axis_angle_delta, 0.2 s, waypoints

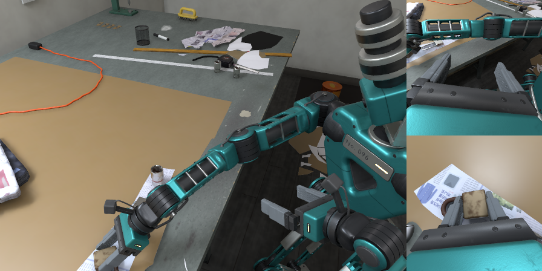R 780 -93 22, 75 -3 -67, -5 -100 0, 49. L 387 46 199, 15 -91 -39, -99 -11 -12, 94. Camera 731 385 720, -32 -72 -61, -92 40 1

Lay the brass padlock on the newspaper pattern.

right position: 0.0 0.0 0.0; rotation: 0.90 -0.23 -0.37 0.1; gripper: 6.7
left position: 0.0 0.0 0.0
